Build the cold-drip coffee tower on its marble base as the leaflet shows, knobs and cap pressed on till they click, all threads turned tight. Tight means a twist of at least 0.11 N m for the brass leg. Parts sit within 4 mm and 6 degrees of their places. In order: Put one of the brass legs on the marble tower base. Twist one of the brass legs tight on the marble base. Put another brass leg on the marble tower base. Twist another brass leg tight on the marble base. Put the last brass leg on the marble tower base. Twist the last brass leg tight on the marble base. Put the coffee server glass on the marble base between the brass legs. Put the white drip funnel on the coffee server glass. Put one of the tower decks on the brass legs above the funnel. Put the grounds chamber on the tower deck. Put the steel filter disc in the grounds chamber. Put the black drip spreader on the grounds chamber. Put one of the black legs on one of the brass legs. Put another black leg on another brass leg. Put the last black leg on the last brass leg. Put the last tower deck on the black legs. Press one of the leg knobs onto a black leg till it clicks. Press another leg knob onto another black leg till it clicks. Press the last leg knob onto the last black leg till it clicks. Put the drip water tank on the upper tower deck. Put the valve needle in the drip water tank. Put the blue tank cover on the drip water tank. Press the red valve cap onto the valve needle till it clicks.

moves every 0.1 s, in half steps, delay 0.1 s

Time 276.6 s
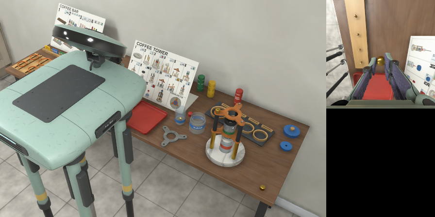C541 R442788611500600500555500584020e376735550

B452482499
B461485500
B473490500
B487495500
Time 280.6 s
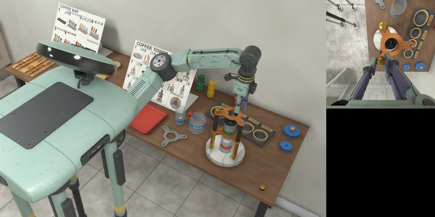C541 R588731510499600500555501584020e509701540

R522536492
R508526501
R501514503
R499508502
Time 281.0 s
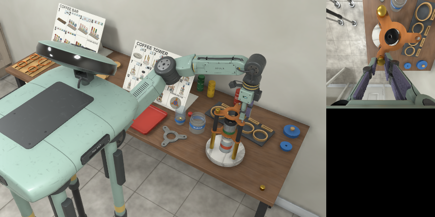C541 R591736509500600500555500584020e511704540

hold
R500502500
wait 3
R500500500
R501504498
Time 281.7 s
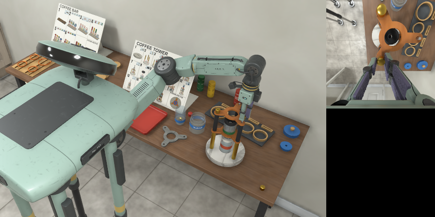C541 R591737509500600500555500584020e511704540

R503508499
R501510498
R500510500
R500510500
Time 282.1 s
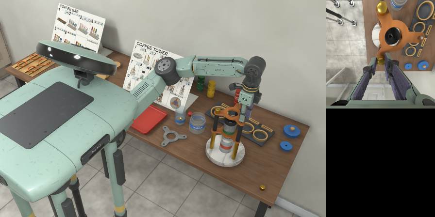C541 R591739509500600500555500584020e511705541

R500510500
R500510500
R500508500
R500510500
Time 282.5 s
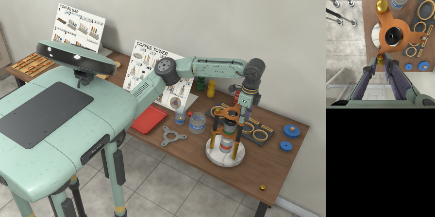C541 R591741509500600500555500584020e511706542

R500510500
R500510500
R500510500
R502514501
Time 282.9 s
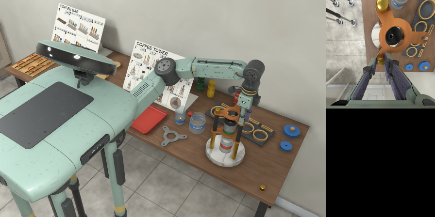C541 R591743509501600500555500584020e511707542

R502516501
hold
hold
R501510503
R501506503e496496499
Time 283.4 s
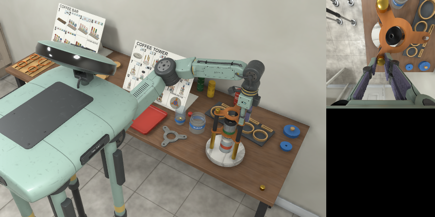C541 R591743509501600500555500584020e511707542

R501502503
R500500500
R500500500
hold
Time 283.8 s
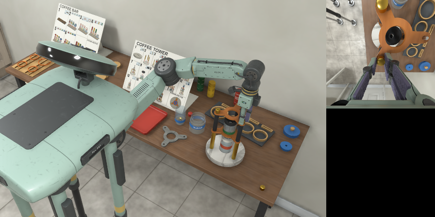C541 R591743509500600499555500584020e511707542

hold
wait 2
R501500503
hold
hold
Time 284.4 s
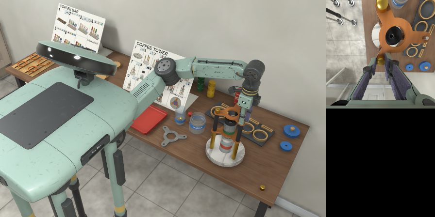C541 R591743509500600499555501584020e511707542

R499500502
hold
R499500502503500499512
hold
hold
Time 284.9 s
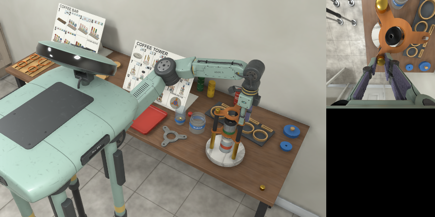C541 R591743509500600500555500584025e511706542

hold
R500498500
R500488500
R501476498
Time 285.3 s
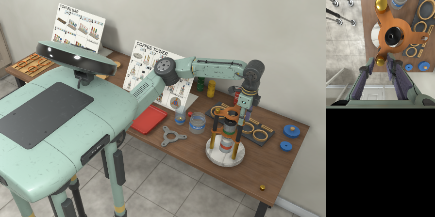C541 R591743509500600500555500584032e511706542

R503470497
R510472495
R527486490
R544504481500500500508
